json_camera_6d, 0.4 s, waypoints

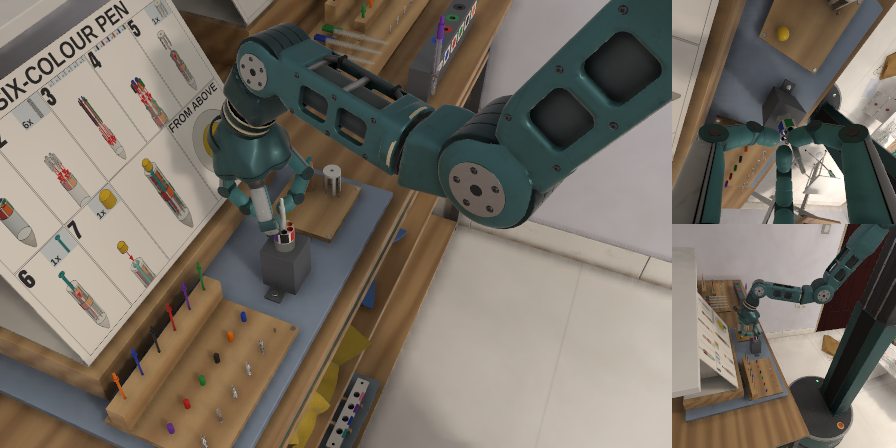R -78 -5 882, 20 74 65, 89 13 -43, 12, tips 0 -14 136, 13 7 136, -12 7 136. Base. Camera 760, 0 -69 -73
{"arm": {"position": [-0.078, -0.005, 0.882], "rotation": [0.401, -0.663, 0.632, 0.894, 0.134, -0.426], "gripper": 0.012, "thumb": [0.000, -0.014, 0.136], "index": [0.013, 0.007, 0.136], "middle": [-0.012, 0.007, 0.136]}, "base": [0.000, 0.000, 0.000]}

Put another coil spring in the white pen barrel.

{"arm": {"position": [-0.094, -0.008, 0.872], "rotation": [0.302, -0.685, 0.663, 0.935, 0.078, -0.345], "gripper": 0.013, "thumb": [0.000, -0.015, 0.136], "index": [0.013, 0.007, 0.136], "middle": [-0.012, 0.007, 0.136]}, "base": [0.000, 0.000, 0.000]}
